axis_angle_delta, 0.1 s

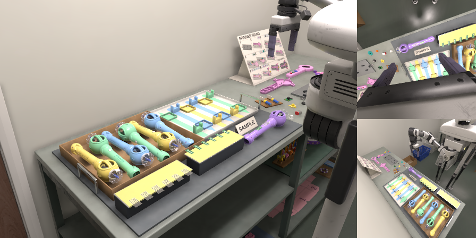R 573 -251 371, 0 0 -100, 0 100 0, 110. Base. Camera -58 719 663, 70 -55 -46, -62 -78 0

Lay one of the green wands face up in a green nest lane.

position: 0.0 0.0 0.1
base: 5.1 -1.8 1.9
